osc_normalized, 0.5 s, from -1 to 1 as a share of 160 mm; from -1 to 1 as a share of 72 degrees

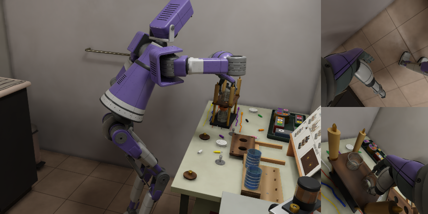R 491 -105 962, 0 1 -100, 91 -40 0, 48, tips 16 13 124, 24 77 125, 6 76 125, -10 43 56. L 17 365 485, -53 -61 -59, -30 -52 80, 96, tips 15 12 123, 21 -106 124, 4 -106 125, -13 -107 122. Base. Camera -553 -1482 1512, 38 85 -37, 92 -39 5

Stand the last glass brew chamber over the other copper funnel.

[0.000, 0.000, -0.054, 0.000, 0.000, 0.000, -0.09, -0.007, -0.157, 0.026, 0.009, 0.091, 0.013, 0.001, 0.085, 0.019, 0.000, 0.000, 0.000, 0.000, 0.000, 0.000, 0.000, 0.000, 0.000, -1.00, 0.000, 0.000, 0.000, 0.000, 0.000, 0.000, 0.000, 0.000, 0.000, 0.000, 0.000, 0.000, 0.000, 0.000, 0.000]
